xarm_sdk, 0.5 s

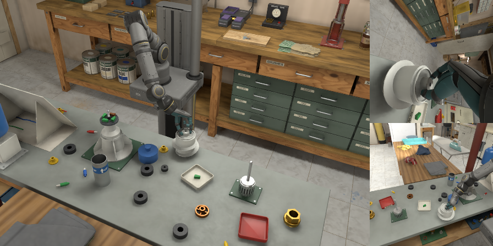R 356 311 107, 35 36 -87, -72 69 0, 16, tips 13 20 104, 13 58 105, 5 38 53. Base. Camera 1407 796 1014, -73 -34 -60, -44 90 2
arm.set_servo_cartesian([356.1, 310.8, 107.0, -179.8, 30.1, -133.7])
arm.set_gripper_position(165)
arm.move_thumb(12.8, 19.6, 104.0)
arm.move_index(13.2, 57.8, 105.0)
arm.move_middle(5.4, 37.9, 52.6)
base.move(0.0, 0.0, 0.0)

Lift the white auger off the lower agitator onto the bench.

arm.set_servo_cartesian([361.1, 296.7, 137.8, -179.8, 30.0, -135.8])
arm.set_gripper_position(241)
arm.move_thumb(12.7, 13.9, 104.1)
arm.move_index(13.0, 64.0, 105.3)
arm.move_middle(5.5, 37.5, 54.5)
